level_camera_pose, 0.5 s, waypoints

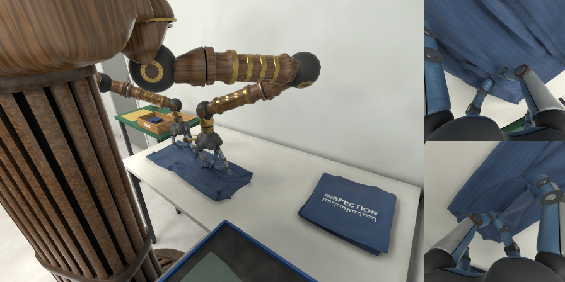R -53 590 879, 0 100 0, 70 0 71, 0, tips 0 -8 180, 115 0 177, 0 11 180, -127 0 173. L -242 657 1205, 2 100 2, -79 3 -62, 21, tips 0 20 179, 144 0 160, 0 -20 179, -146 0 157. Base. Camera 694, -4 47 88, 100 8 0
R487648470500600500570500571000t500500500i500500500m500500500r500500500 L439664551502600502421503438021t500500500i500500500m500500500r500500500 B500500500

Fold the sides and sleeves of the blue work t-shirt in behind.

R486649469500600500570500571000t500527481i501500500m500463473r497500498 L439662551502600502422503437020i502500498m500501500
